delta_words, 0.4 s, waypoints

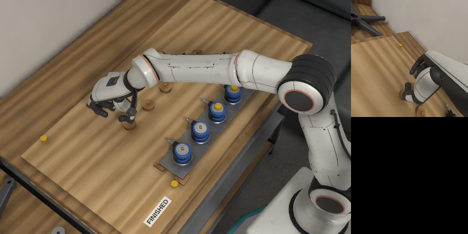R -196 1118 787, 2 100 0, -95 2 32, 18, tips 24 39 155, 24 95 156, 9 61 105, -14 57 93, -31 56 84. Base. Camera 1190, 0 82 58, 100 1 0

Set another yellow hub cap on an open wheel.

R left 144 down 13 near 19 cw 1 tipleft 1 open 1t500500500i500500500m500500500r500500500l500500499
